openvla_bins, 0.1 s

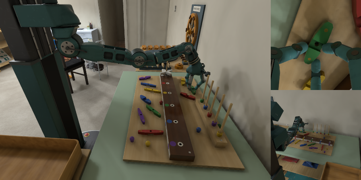R 344 -18 897, 0 88 48, -99 -7 13, 30, tips 0 -25 153, 19 11 152, -20 11 152. Base. Camera 476, -1 -86 -51

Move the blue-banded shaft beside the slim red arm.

128 128 128 128 128 128 64 128 127 127 129 128 128 128 129 128 128 128 128
